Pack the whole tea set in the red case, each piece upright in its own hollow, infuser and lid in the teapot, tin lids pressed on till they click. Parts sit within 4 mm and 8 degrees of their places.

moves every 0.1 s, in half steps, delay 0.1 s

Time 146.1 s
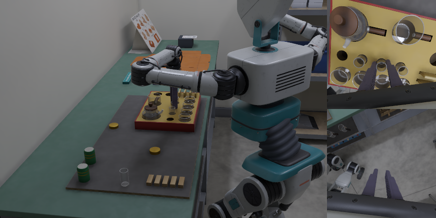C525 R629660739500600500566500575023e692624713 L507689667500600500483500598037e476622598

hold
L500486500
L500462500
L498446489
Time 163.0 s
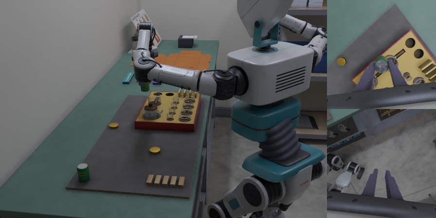C525 R629660739500600500566500575023e692624712 L476664688494600506572500570040e480620610

L541512595502520499500
L539530591501518502500
L535548585502516503500
L529552569503514501500
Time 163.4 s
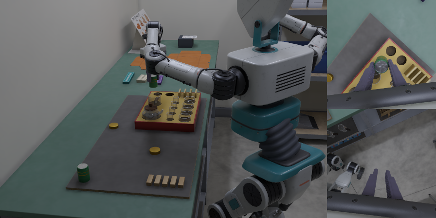C525 R629661739500600500566500575023e692624712 L485672708495600506581500559040e491621629

L522546553503512501500
L511536529
L504524510
L498518501
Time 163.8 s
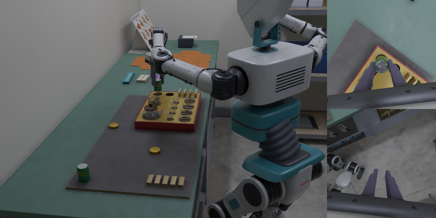C525 R629660739500600500566500575023e692624712 L488679713495600507583500556040e496624634

L497514499
L499508498
hold
hold
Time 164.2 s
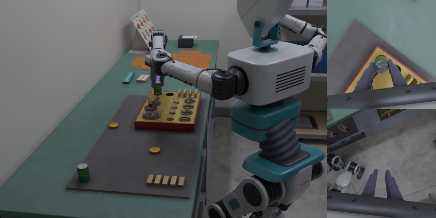C525 R629660739500600500566500575023e692624712 L487681713495600508583500556040e496625634

hold
L500504500
L499510498
L499516498
L500520500
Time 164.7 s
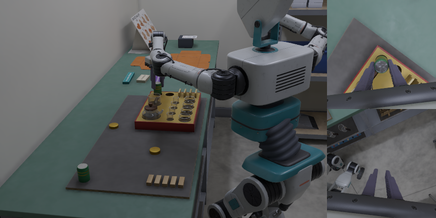C525 R629660739500600500566500575023e692624712 L487683713495600508583500556040e495626633

L500526500
L500528500
L500522500
L500516500
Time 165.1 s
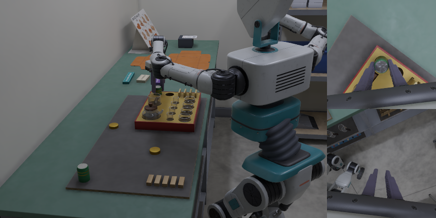C525 R629660739500600500566500575023e692624712 L487689713495600508583500556040e495629633

hold
hold
L500502500499500498510
L500502500499500498509
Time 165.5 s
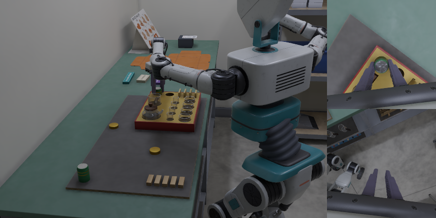C525 R629660739500600500566500575023e692624712 L487689713495600507583500556040e495629633

hold
L500500500
L500494500
L500472500
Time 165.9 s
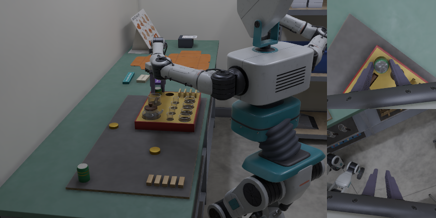C525 R629660739500600500566500575023e692624712 L487689713496600507583500556049e495629633

L496450498
L488446489500498500500
L474456474500494500500
L450470451500486500500
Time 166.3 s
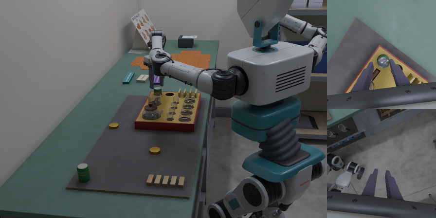C525 R629661739500600500566500575023e692624712 L484678710495600507581500558049e493624631

L431482432497482499500
L425492422497480499500
L426496421499478498505
L427496418499478498500
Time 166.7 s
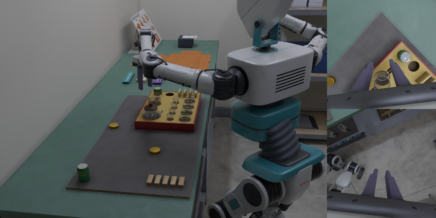C525 R629660739500600500566500575023e692624712 L468675694495600506571500570049e483624617

L429496415499478498500
L433498412499478498500
L436500410497478499500
L439500411497478499500
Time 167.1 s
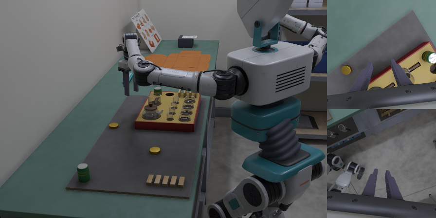C525 R629660739500600500566500575023e692624712 L452675674495600504558500581054e476625601

L442498409499478498500
L445500405499478498500
L446500404499478498500
L451500403499478498500
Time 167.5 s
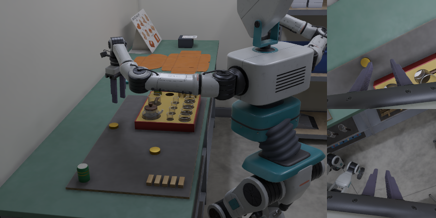C525 R629660739500600500566500575023e692624712 L440675653495600503543499590054e473626585

L454500401497478499500
L459500398497476499500
L461502397499476498500
L465502397499478498500
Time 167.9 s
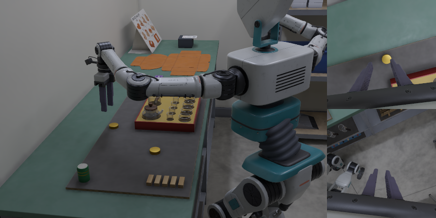C525 R629660739500600500566500575023e692624712 L429675628496600502524500597054e474627569

L470502396499478498500
L473502394499478498500
L475504393499478498500
L479504392499478498500
